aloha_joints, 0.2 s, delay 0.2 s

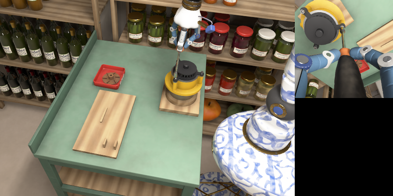R joints 36 1 6 107 2 68 -54, 393 -182 326, 7 0 -100, 92 39 7, 18, tips 0 -14 145, 17 9 145, -16 9 146. Torso joints 587. Base. Camera 386 595 879, 10 -67 -73, -98 -18 3
[0.633, 0.025, 0.108, 1.863, 0.040, 1.192, -0.942, 0.13, 0.000, -0.014, 0.145, 0.017, 0.009, 0.145, -0.016, 0.009, 0.146, 0.587, 0.000, 0.000, 0.000]

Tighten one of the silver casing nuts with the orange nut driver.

[0.823, 0.081, 0.296, 1.800, 0.043, 1.266, -1.930, 0.02, 0.001, -0.009, 0.143, -0.010, 0.004, 0.130, 0.011, 0.003, 0.131, 0.587, 0.000, 0.000, 0.000]
